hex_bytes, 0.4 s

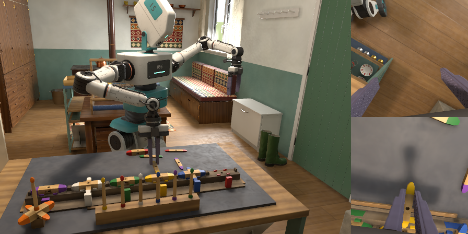R -77 560 1067, 5 98 -20, 97 0 26, 17. L 396 371 1726, 0 100 0, 58 0 81, 128. Base. Camera 630, 1 31 95, 100 -3 0

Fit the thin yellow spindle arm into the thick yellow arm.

69F7FE83F7E680C803FFF800800800800800800000800800800
